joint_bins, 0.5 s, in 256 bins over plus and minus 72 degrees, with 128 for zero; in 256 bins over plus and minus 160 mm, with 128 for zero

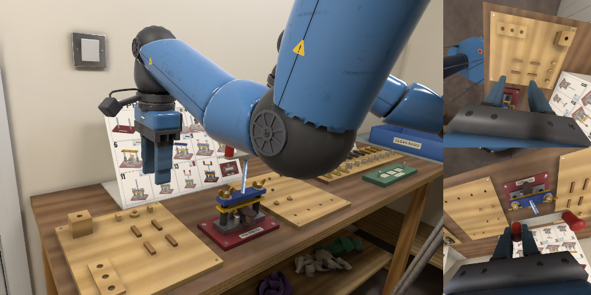R joints -27 4 111 -8 -102 28, 464 -52 1023, 26 -1 -97, 5 100 0, 22. L joints 0 8 100 0 -108 -92, 483 215 984, -1 0 -100, 100 -3 -1, 47. Torso joints 833. Base. Camera 2 450 1204, 74 -60 -30, -61 -79 7

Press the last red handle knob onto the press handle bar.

128 128 128 128 128 128 101 128 128 127 128 128 128 128 128 128 128 128
